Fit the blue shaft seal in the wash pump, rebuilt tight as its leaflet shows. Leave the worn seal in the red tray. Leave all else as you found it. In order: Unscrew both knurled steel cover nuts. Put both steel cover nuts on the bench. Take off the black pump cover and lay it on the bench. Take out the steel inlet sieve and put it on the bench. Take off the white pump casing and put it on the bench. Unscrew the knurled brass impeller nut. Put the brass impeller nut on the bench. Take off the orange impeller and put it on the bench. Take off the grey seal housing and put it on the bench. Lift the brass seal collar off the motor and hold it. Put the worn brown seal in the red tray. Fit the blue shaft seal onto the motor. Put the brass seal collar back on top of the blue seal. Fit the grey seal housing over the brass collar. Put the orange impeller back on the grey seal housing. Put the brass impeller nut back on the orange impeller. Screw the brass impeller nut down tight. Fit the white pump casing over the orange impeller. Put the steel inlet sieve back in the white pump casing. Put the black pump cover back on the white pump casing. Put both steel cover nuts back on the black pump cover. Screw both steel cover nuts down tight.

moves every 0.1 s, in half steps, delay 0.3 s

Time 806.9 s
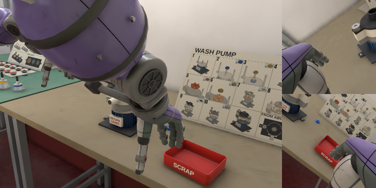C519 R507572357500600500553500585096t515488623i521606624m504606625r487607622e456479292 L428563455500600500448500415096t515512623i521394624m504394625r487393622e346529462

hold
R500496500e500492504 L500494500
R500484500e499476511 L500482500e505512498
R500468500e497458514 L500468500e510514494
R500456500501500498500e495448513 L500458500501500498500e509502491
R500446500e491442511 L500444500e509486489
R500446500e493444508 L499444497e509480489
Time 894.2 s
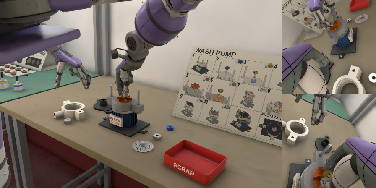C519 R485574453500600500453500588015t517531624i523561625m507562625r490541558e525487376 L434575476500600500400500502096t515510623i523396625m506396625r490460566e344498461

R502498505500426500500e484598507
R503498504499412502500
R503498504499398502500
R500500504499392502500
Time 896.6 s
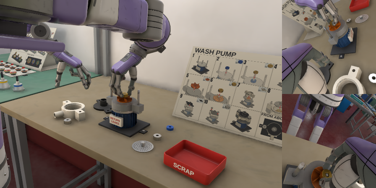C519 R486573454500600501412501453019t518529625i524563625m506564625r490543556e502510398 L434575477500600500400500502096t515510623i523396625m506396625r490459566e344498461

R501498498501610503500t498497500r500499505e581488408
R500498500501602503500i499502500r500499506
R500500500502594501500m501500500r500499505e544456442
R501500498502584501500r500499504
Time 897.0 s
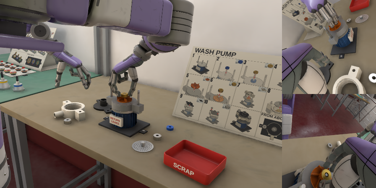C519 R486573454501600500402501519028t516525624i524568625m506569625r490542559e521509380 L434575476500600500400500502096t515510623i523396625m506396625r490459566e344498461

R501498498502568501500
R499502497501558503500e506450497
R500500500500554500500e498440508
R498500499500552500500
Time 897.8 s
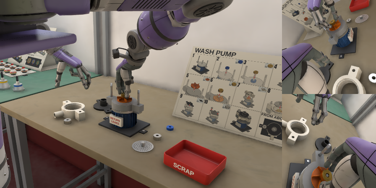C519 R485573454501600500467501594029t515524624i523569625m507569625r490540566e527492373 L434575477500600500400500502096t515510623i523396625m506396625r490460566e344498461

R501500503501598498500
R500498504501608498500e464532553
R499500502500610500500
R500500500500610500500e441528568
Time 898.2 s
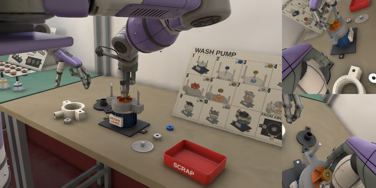C519 R486573454500600499529501596029t515524624i523569625m507569625r490540566e525500376 L434575476500600500400500502096t515510623i523396625m506396625r490460566e344498461

R499502497498612499500
R498500499499596497500
R498502499498572499500e452520542
R498502499498544499500
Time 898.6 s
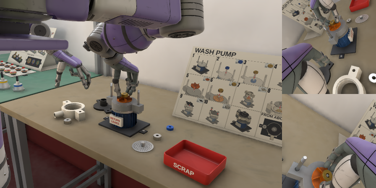C519 R486573454499600501585501553029t515524624i523569625m507569625r490540566e514507389 L434575476500600500400500502096t515510623i523396625m506396625r490459566e344498461

hold
hold
R501500498498500499500
hold
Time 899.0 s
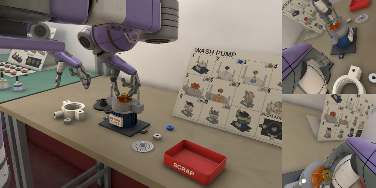C519 R486573454500600501599500510029t515524624i523569625m507569625r490540566e507510394 L434575477500600500400500502096t515510623i523396625m506396625r490460566e344498461

Rt500502500m500499500
Rt500505500i500496500m500495500
Rt500505500
R500500500500498500500t500505500i500496500m500495500
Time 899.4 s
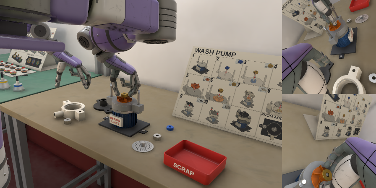C519 R486573454500600500599500510029t515525624i523569625m507568625r490540566e507510394 L434575477500600500400500502096t515510623i523396625m506396625r490460566e344498461

R500500500500496500500t500504500i500496500m500495500
R500500500500494500500t500504500i500496500m500499500
R500500500500492500500t500501499i500501500m500499499
R500500500500482500500t500507498i500499499m499496498
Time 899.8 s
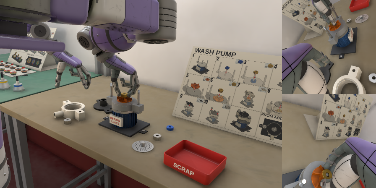C519 R486573454500600500599500511019t515530625i523564625m507563626r490540566e507509394 L434575476500600500400500502096t515510623i523396625m506396625r490460566e344498461

R499500502500470500500t500511497i499496499m499494498r500500497
R500500500500444500500
R502500501500414500500m500494498r500500497e554470452
R502500501499396502500t500510497r500500497
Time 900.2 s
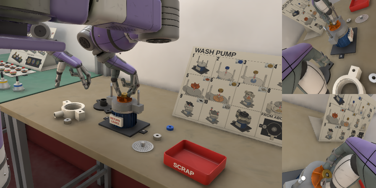C519 R486573454501600500596500529016t515532624i523563625m506563625r490540564e509509393 L434575476500600500400500502096t515510623i523396625m506396625r490460566e344498461

R502500501499390502500t500512497i500496499m500494498e561466431
R500500500501392503500t500514496r500500497
R500500500502390501500i499495498m500493497r500501497e542468441
R499500502502400501500
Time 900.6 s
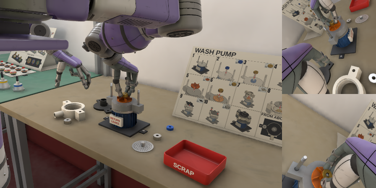C519 R486573454501600499558500581016t516531624i523563625m506562625r490540561e521502381 L434575476500600500400500502096t515510623i523396625m506396625r490460566e344498461

R499500502499416502500r500501498e510454483
R497500501499426502500i500496499r500501498e495442504
R499500502501436503500
R499500502502446501500e495482509
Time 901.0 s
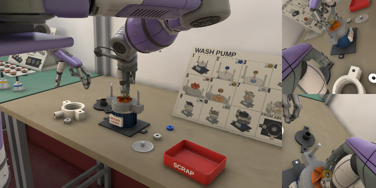C519 R486573453501600499490501600015t515532624i523562625m505562625r490541558e527495373 L434575476500600500400500502096t515510623i523396625m506396625r490460566e344498461

R501498503502452501500r500501499e506528494
R498500503500452500500e511562485
R499500502500450500500e505576487
R499500502500436500500e494590499
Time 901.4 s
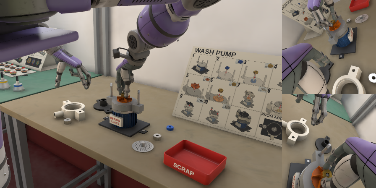C519 R486573453500600500447500585015t516531624i524562625m506561625r490543556e526491374 L434575476500600500400500502096t515510623i523396625m506396625r490460566e344498461

R499500502500420500500e478586520
R499500502499406502500t498514495m500495498
R499500502499396502500
R497500501500392500500
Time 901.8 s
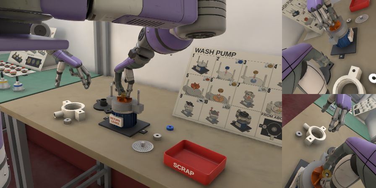C519 R486573454501600500417501555015t516531625i524562625m506561625r490543555e525507374 L434575476500600500400500502096t515510623i523396625m506396625r490460566e344498461

R497500501500388500500
R496500500498400499500e404488591
R496500500498420499500
R497498498499448497500
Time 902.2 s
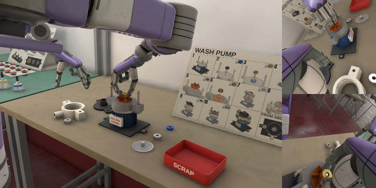C519 R486573454500600501402500482015t516532624i524563625m506562625r490543555e511512390 L434575476500600500400500502096t515510623i523396625m506396625r490460566e344498461

hold
R498500499497492498500t497513496
hold
R497500498498500499500
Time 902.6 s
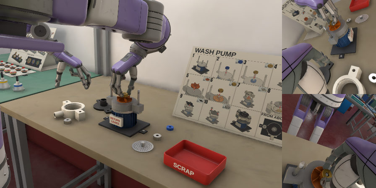C519 R486573454500600501417500445015t516532624i524563625m506561625r490543555e499510400 L434575477500600500400500502096t515510623i523396625m506396625r490460566e344498461

hold
hold
hold
R498500499498504499500t498507498i499498499m500497499
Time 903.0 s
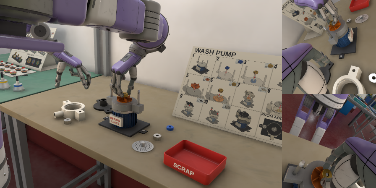C519 R486573454500600501417500444015t516532624i524562625m506562625r490543555e498510401 L434575476500600500400500502096t515510623i523396625m506396625r490460566e344498461

R498500499498510499500t501500500i500500501m500499500
R497498498498520499500t500499500i500501500m500501500
R498500499498534499500t500499500i500502500m500502500e537498475
R500502500500564500500t499499500m500503500
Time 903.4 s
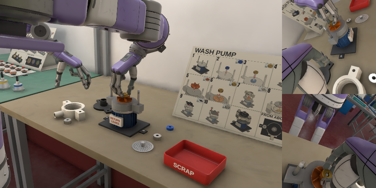C519 R486573454500600501415500447017t516531624i524563625m506562625r490543555e499510400 L434575476500600500400500502096t515510623i523396625m506396625r490460566e344498461

R501500498500594500500t500499500i500503500m500503500e591502418
R502500497499608502500t500497500m500503500
R502500497501612503500t500497499e582490406
R499500497501606503500i500501500m500503500r500499502
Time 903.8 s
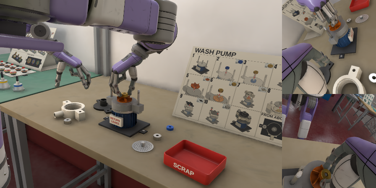C519 R486573454501600500401501488022t515528624i524565625m506565625r490543555e512510390 L434575477500600500400500502096t515510623i523396625m506396625r490460566e344498461

R500498500502596501500t500499500i500501500r500499505e548458439
R500498500502584501500i500501500r500499505
R501500498502570501500i500501500r500499505
R499500497502558501500m501500500r500499505e507450495
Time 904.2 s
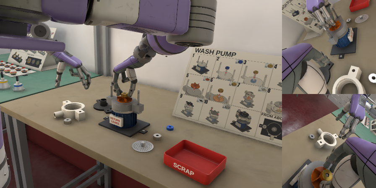C519 R486573454501600499419501559028t515525624i524567625m506568625r490542558e525506374 L434575476500600500400500502096t515510623i523396625m506396625r490460566e344498461

R498500499502556501500r500499505e499444506
R498500499499558502500
R498500499499560502500
R500500500500562500500
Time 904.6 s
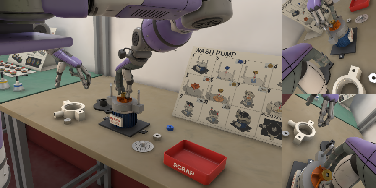C519 R486573454501600500455500589028t515525624i524568625m506569625r490541565e527494372 L434575476500600500400500502096t515510623i523396625m506396625r490460566e344498461

R501498503500568500500
R501498503500584500500e486534522
R501500503501602498500
R501500503501610498500e458532559
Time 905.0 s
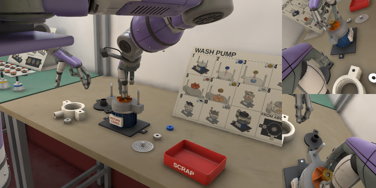C519 R486573453500600499499501600028t515525624i524568625m507569625r490540566e527498372 L434575476500600500400500502096t515510623i523396625m506396625r490460566e344498461

R499502502501612498500
R500500500498614499500e437530572
R498502499498608499500
R498500499498588499500
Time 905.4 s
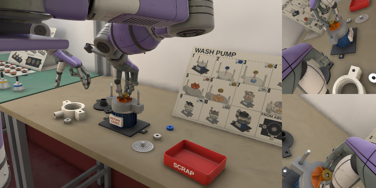C519 R486573454499600501569500573028t515525624i524568625m507569625r490540566e520505382 L434575476500600500400500502096t515510623i523396625m506396625r490460566e344498461

R498502499498566499500e456518537
R499502497498536499500
R498500499498512499500
hold
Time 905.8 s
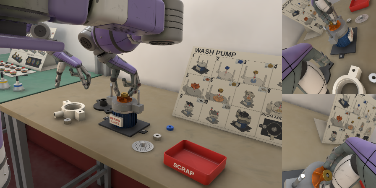C519 R486573454499600501599500516028t515525624i524568625m507569625r490540566e508510393 L434575477500600500400500502096t515510623i523396625m506396625r490460566e344498461

R500500500
Rt500502500i500498500m500497500
Rt500504500i500496500m500495500
Rt500504500m500495500
R500500500500498500500t499504500i500496500m500495500
